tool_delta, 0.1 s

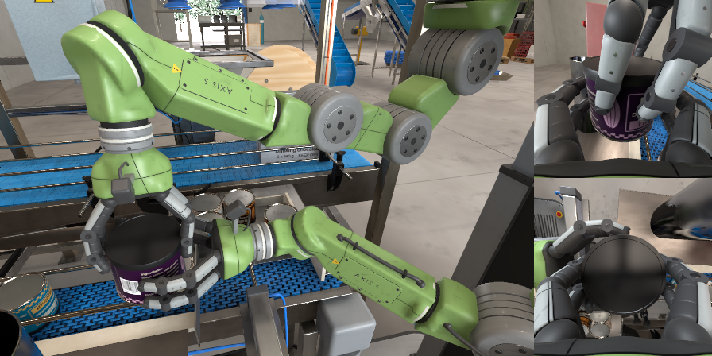R -173 286 298, -1 99 -16, -95 -6 -32, 88, tips 19 -52 147, 18 52 147, -18 53 147, -18 -51 147. L -171 309 299, -95 -6 -30, -30 -11 95, 96, tips 18 58 148, 18 -54 147, -18 -55 147, -18 57 147. Camera 558, 0 50 87, 100 1 0

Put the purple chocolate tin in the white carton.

R500500499500500500485t500523499i500459493m500458494r500541494 L500500499500500500501t500501500i500499500m500499500r500502500
